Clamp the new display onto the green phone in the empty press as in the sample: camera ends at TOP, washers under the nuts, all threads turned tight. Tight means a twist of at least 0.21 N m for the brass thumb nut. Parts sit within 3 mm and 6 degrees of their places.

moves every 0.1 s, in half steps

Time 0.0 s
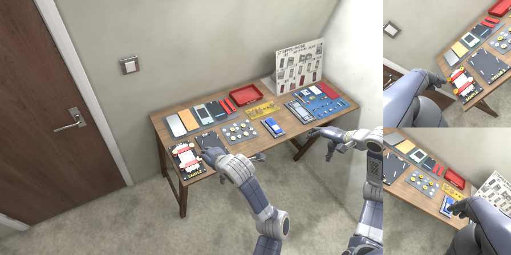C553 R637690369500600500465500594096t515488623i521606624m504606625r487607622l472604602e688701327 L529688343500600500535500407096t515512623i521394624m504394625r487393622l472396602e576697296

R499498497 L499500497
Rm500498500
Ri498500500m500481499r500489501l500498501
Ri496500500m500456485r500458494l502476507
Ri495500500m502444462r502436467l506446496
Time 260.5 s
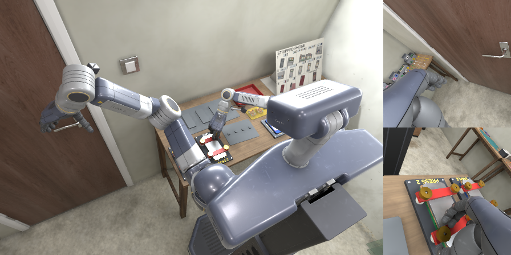C553 R546755427500600500464500407038t514520624i524574625m506573625r490540566l479539559e621689426 L412641352500600500598500482096t515512623i521394624m504394625r487393622l472396602e482645371

R503498499500440500500
R503498499500462500500
R503498499502484501500
R503500499
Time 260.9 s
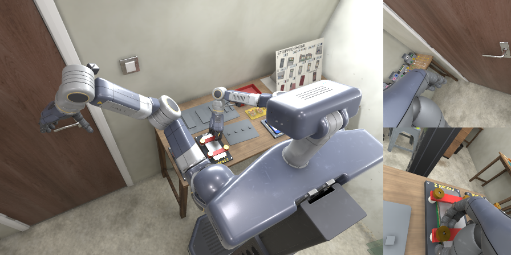C553 R546754427500600500494500400038t514520624i524574625m506573625r490540566l479539559e612687427 L412641352500600500598500482096t515512623i521394624m504394625r487393622l472396602e482645371

hold
hold
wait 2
R504500497
hold
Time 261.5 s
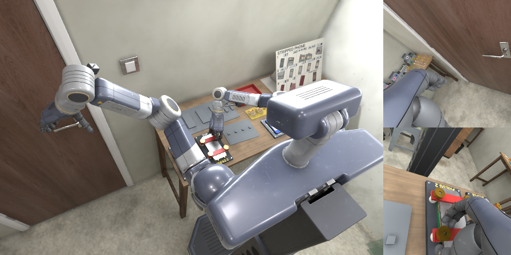C553 R546755427500600500494500400038t514520624i524574625m506573625r490540566l479539559e613687427 L412641352500600500598500482096t515512623i521394624m504394625r487393622l472396602e482645371

hold
Rt501501500i500499500m500499500
Rt501510500i500491500m500490500
Rt500511500i500489500m500488500
Rt500511500i500490500m500493500
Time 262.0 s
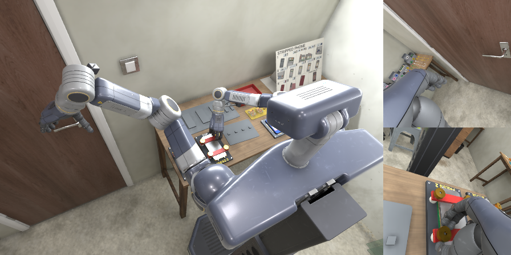C553 R546755427500600500494500400025t515527624i524567625m506566625r490540566l479539559e613687427 L413641352500600500598500482096t515512623i521394624m504394625r487393622l472396602e482645371

Rt500499500m500496500
R501500498t501506498i499498499m500496498
R501500498t502517494i499493497m500490496r500500497l500501498
Rt502523493i498491497m500489495l501500497
Rr500500497l501501497
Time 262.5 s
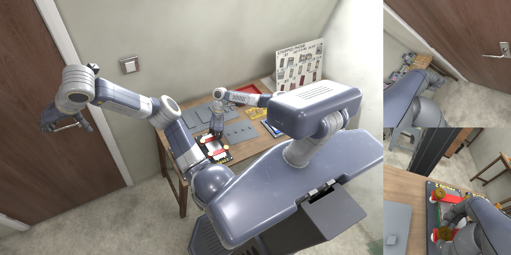C553 R546755427500600500494500400019t516529624i524563625m506563625r490540563l479539557e612687427 L413641352500600500598500482096t515512623i521394624m504394625r487393622l472396602e482645371

R501498498500510500500m499489495r500500497l501501497
R501498498500524500500i499491497r500500497e520500500
R501498498500542500500t501521493i499490497m499488495l500500498
R501498498500558500500r500500497l500500498
